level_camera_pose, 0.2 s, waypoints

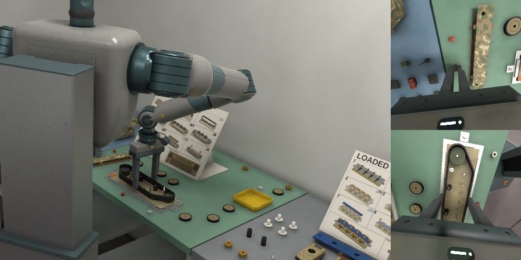R -122 819 1619, -2 100 1, -73 0 -69, 76. L -355 843 1904, 0 100 0, 69 0 -73, 12. Base. Camera 1658, 3 35 94, 100 -8 0
R470705655498600501427500431076 L411711726500600500569500427012 B500500500

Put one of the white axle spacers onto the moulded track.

R469706655500600500427500431066 L411711726500600500569500428000
